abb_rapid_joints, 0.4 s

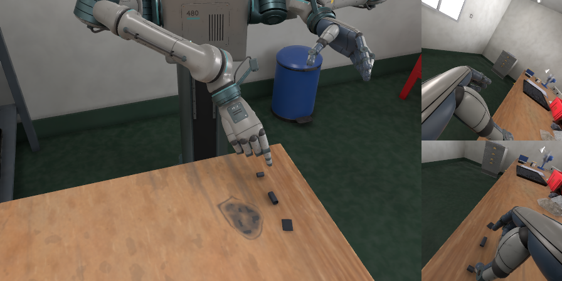R joints 117 18 65 83 87 44 -131, 621 98 111, -6 36 -93, 97 24 2, 43, tips 15 4 121, 15 90 122, 6 36 87, -9 31 78, -18 32 70. L joints 143 74 58 129 16 83 -50, 582 252 301, 87 -38 -33, -41 -91 -4, 93, tips 15 10 122, 21 -103 119, 4 -105 123, -13 -106 119, -28 -102 98. Torso joints 617. Camera 1349 -61 746, -77 5 -64, 6 100 0
T_ROB_R: MoveAbsJ [116.8,17.9,64.6,82.8,87.0,44.4,-131.0], vmax, fine, tool0;
T_ROB_R: g_MoveTo 43.5;
T_ROB_R: Set_thumb [14.8,4.5,121.2];
T_ROB_R: Set_index [14.8,89.9,121.5];
T_ROB_R: Set_middle [6.1,36.1,86.7];
T_ROB_R: Set_ring [-8.6,31.3,78.2];
T_ROB_R: Set_little [-18.1,32.1,70.0];
T_ROB_L: MoveAbsJ [143.2,74.3,58.1,129.3,16.3,82.7,-50.4], vmax, fine, tool0;
T_ROB_L: g_MoveTo 93.1;
T_ROB_L: Set_thumb [15.0,9.7,122.0];
T_ROB_L: Set_index [21.3,-103.4,119.1];
T_ROB_L: Set_middle [4.0,-104.9,122.9];
T_ROB_L: Set_ring [-12.6,-105.6,119.4];
T_ROB_L: Set_little [-28.3,-101.5,98.4];
Set_torso [617.0];

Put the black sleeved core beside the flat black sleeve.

Stop;
